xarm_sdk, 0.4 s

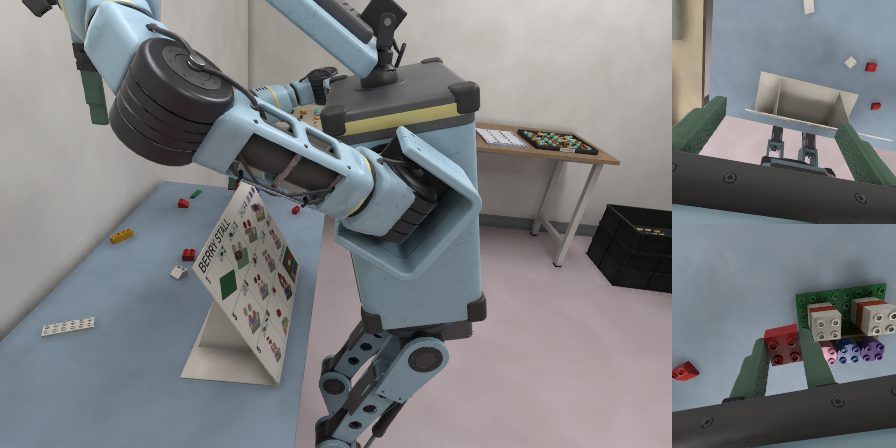R 455 -450 111, 1 1 -100, 14 -99 0, 30. L 465 180 501, 0 0 -100, 2 -100 0, 110. Base. Camera 126 827 681, -1 -88 -47, -99 -3 9
right.set_servo_cartesian([454.8, -449.7, 111.0, -179.8, -0.7, 8.1])
right.set_gripper_position(234)
left.set_servo_cartesian([464.6, 180.2, 501.0, 180.0, 0.1, 1.1])
left.set_gripper_position(850)
base.move(0.0, 0.0, 0.0)

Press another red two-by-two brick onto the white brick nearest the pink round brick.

right.set_servo_cartesian([450.6, -500.6, 98.6, -180.2, -0.6, 2.5])
right.set_gripper_position(2)
left.set_servo_cartesian([464.4, 179.9, 501.2, 180.0, 0.1, 1.1])
